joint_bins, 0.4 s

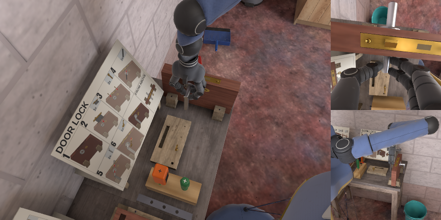R joints 110 46 -122 123 -68 3 -37, 622 -254 969, -2 0 -100, -93 -36 2, 12, tips 0 -18 176, 15 17 178, -15 16 178. Torso joints 761. Base. Camera 355 164 1769, 32 -34 -89, -79 -62 -5

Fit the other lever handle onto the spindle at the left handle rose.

128 129 128 127 128 128 126 0 128 128 128 128 128 128 128 128 128 128 128 128 128
